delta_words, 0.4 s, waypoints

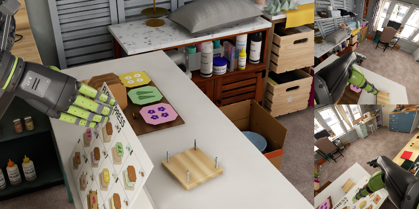R -147 393 662, 40 63 67, 80 11 -58, 96, tips 15 -12 123, 21 106 124, 4 106 125, -13 107 122, -28 104 102. L -84 348 1199, 62 68 -40, -52 -3 -86, 96, tips 15 12 123, 21 -106 124, 4 -106 125, -13 -107 122, -28 -104 102. Base. Camera 870, -2 54 84, 100 4 0

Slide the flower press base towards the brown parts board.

R left 4 up 3 away 6 tipaway 0 L left 4 away 6 tipaway 0 B501498502
